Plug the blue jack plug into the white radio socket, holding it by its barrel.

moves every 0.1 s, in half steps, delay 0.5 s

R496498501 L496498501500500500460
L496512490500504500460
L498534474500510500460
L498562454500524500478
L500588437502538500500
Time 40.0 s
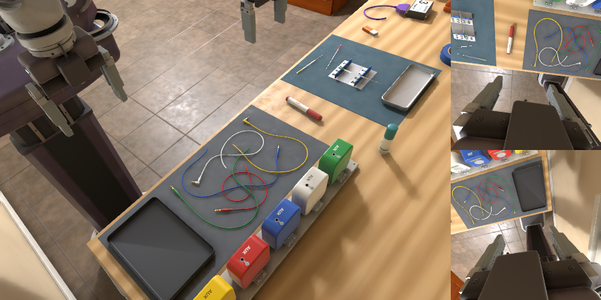C550 R435588349500600500428500431094e378491355 L513606427500600500427500432094e460503426

L501604431502552500500
L501610431502562500500
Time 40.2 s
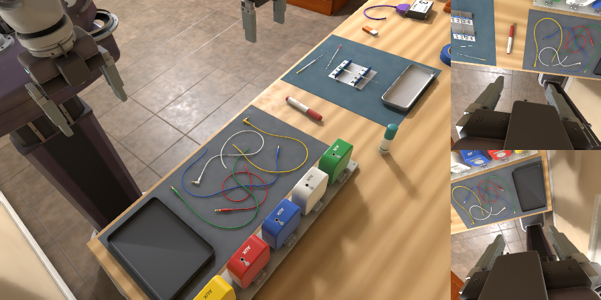C550 R435588349500600500428500431094e378491355 L513606427500600500427500432073e460503426

L503610435500566500500
L504610439500568498500
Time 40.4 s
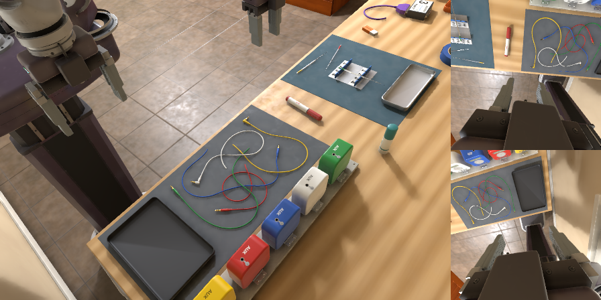C550 R435588349500600500428500431094e378491355 L513611424500600500423500436037e462504425

L505612442500568498500
L503616447502564498500
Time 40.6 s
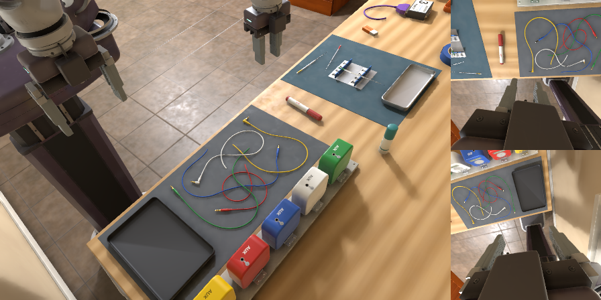C550 R435588349500600500428500431094e378491355 L513622416499600501414500449036e467510421

L503608455501546496500
L500588465499522496500
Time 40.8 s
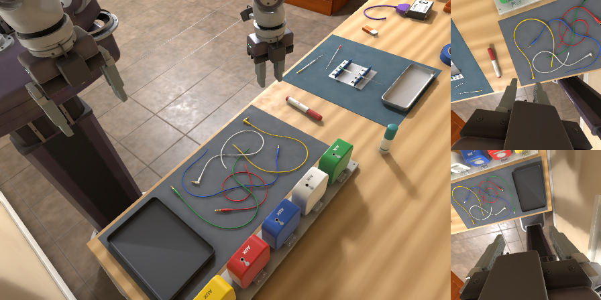C550 R435588349500600500428500431094e378491355 L514634409498600502404499471036e473518416

L498562478498508498500
L496538488
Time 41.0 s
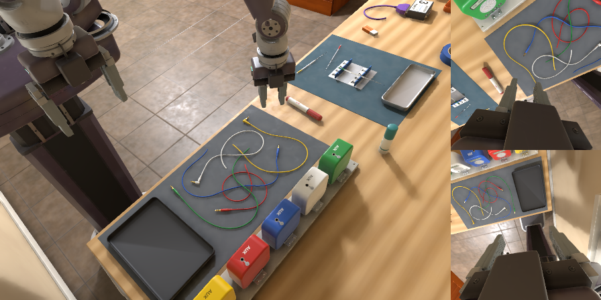C550 R435588349500600500428500431094e378491355 L515646403499600503400499496036e478527411

L497520494
hold
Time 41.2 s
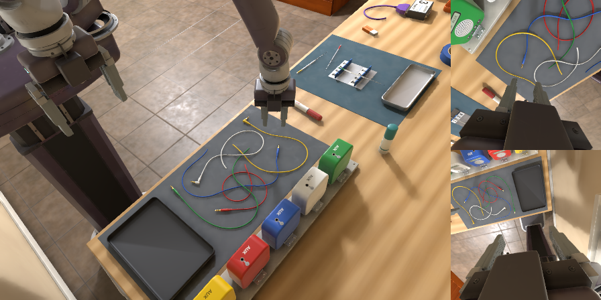C550 R435588349500600500428500431094e378491355 L515659397499600504402499518036e481539406

hold
L498496500500500498500
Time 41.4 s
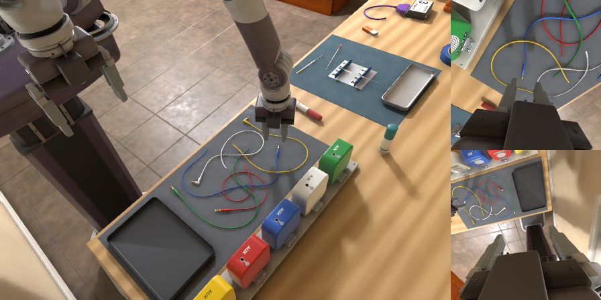C550 R435588349500600500428500431094e378491355 L516668394500600504403499523036e483548402

L498498500
L498498500500500500489
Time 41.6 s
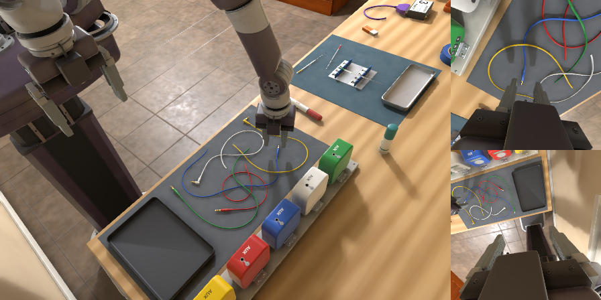C550 R435588349500600500428500431094e378491355 L515672393500600504403499524036e483552401

L500500498
L502504498500500500486
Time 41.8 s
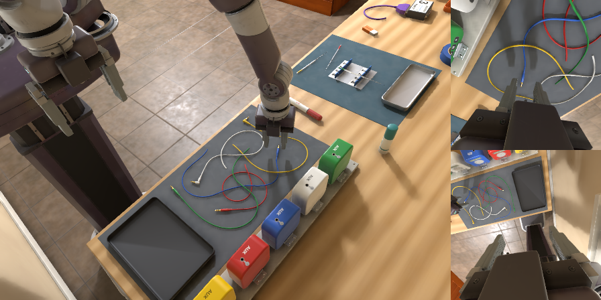C550 R435588349500600500428500431094e378491355 L515672393500600503403499524036e483553401

L501506496
L501508496
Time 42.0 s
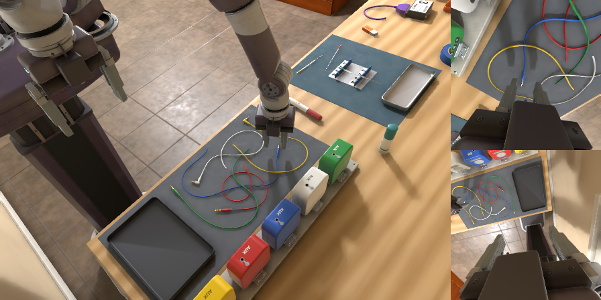C550 R435588349500600500428500431094e378491355 L515672393501600503403500524036e483553401

L501508496
L499506496
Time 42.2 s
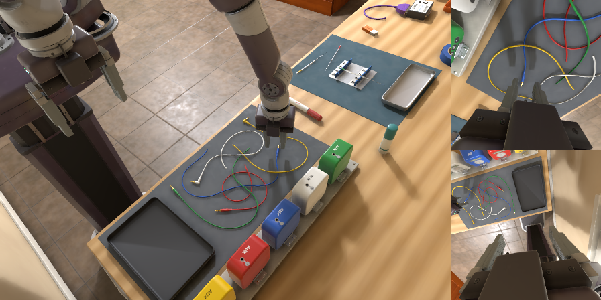C550 R435588349500600500428500431094e378491355 L516672393501600503403500524025e483553401

L497508494
L497508494
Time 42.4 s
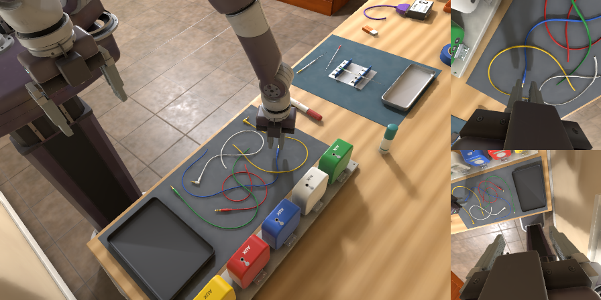C550 R435588349500600500428500431094e378491355 L516673392500600503403500524017e483554401

L497508494
L499506496
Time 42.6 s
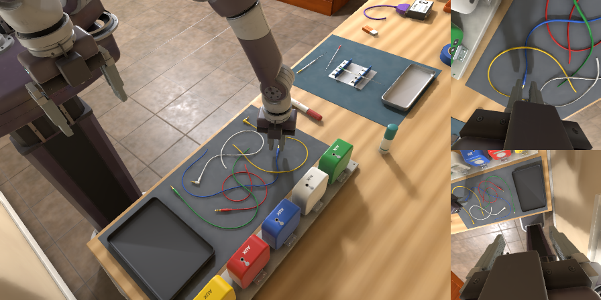C550 R435588349500600500428500431094e378491355 L516674392500600503403499524017e484556401

L497508496
L497508494
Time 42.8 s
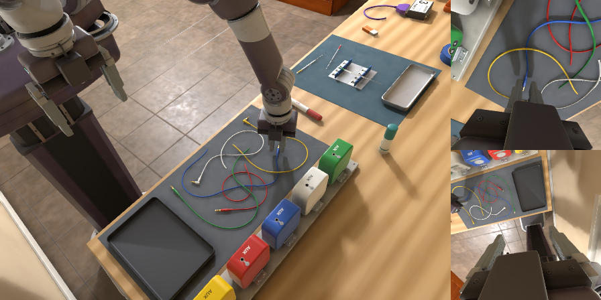C550 R435588349500600500428500431094e378491355 L517675391500600503403500524017e484557401

L497508494
L497506494
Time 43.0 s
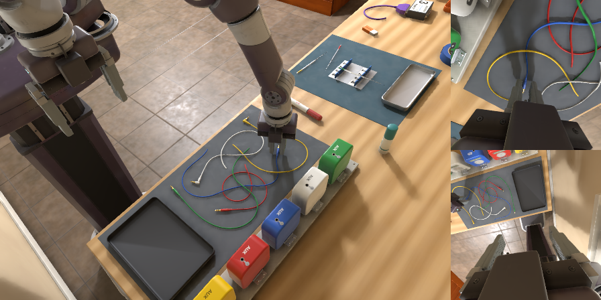C550 R435588349500600500428500431094e378491355 L517676391500600503403500524017e484558400

L497508494
L497510494
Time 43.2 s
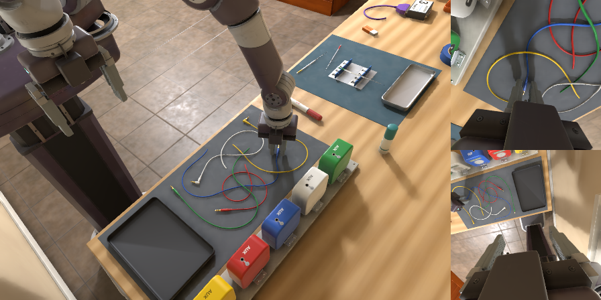C550 R435588349500600500428500431094e378491355 L517677390500600503403500524017e484559400

L498498500
hold
